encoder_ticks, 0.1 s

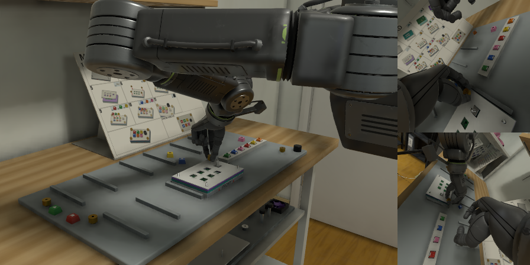R joints 112 57 -118 120 105 -39 -15, 441 -127 139, 0 0 -100, 34 94 0, 11, tips 15 23 90, 14 56 91, 6 36 62, -8 34 55, -18 33 50. L joints 92 27 -113 124 39 -65 89, 430 -3 49, 0 0 -100, -90 43 0, 8, tips 9 -28 105, 22 -45 105, 9 -51 106, -8 -33 53, -18 -34 48. Torso joints 669. Base. Camera -41 673 361, 58 -76 -30, -79 -61 3
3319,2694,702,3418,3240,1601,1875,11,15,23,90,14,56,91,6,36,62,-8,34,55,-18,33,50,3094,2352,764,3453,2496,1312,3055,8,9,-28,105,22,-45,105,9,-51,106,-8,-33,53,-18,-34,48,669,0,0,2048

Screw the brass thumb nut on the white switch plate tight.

3318,2694,702,3417,3241,1601,1875,11,15,23,90,14,57,91,6,36,62,-8,34,55,-18,33,50,3094,2353,764,3452,2495,1313,3054,11,7,-25,105,26,-47,105,9,-56,106,-9,-33,53,-18,-34,48,669,0,0,2048
